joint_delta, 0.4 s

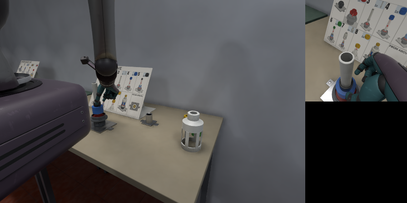R joints 3 51 14 112 -30 -23 43, 540 176 982, -4 48 -87, 100 3 -3, 27, tips 15 18 124, 15 76 125, 7 44 74, -10 41 66, -21 39 60. Torso joints 852. Base. Camera -38 -246 1204, 91 26 -32, 28 -96 0

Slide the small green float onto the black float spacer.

R766545677435170630612514t500490500i500509500m499500499l500500500 B500500500
